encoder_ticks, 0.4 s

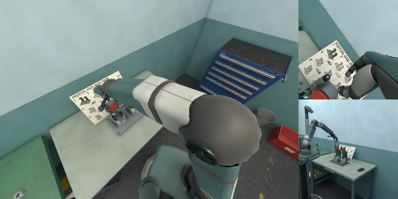R joints -76 19 102 12 -9, 202 599 356, 14 15 -98, 12 98 17, 16, tips 15 25 124, 15 69 126, 7 43 74. Torso joints 701. Base. Head 26 55. Camera 5 205 841, 51 25 -82, 44 -90 0
1186,2262,3211,2182,1944,16,15,25,124,15,69,126,7,43,74,701,0,0,2048,2348,2675

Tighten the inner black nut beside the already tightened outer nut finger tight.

1198,2240,3334,1963,1478,17,15,25,124,15,69,126,7,43,74,701,0,0,2048,2348,2675
